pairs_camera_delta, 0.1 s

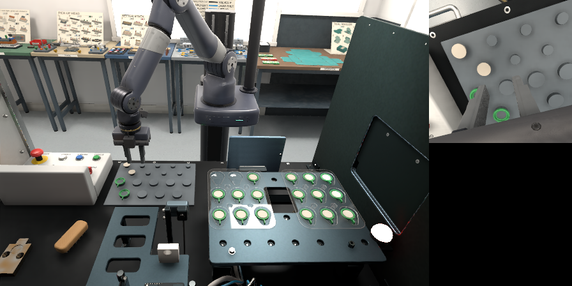R -273 57 899, -3 83 55, 100 1 5, 35. Base. Camera 646, 4 -83 -56

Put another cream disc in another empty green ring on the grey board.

position x=-27 y=+17 z=+23 rotation rx=+0.0 ry=-0.2 rz=+0.3 | base forward=+0 left=+0 turn_left=+0.0
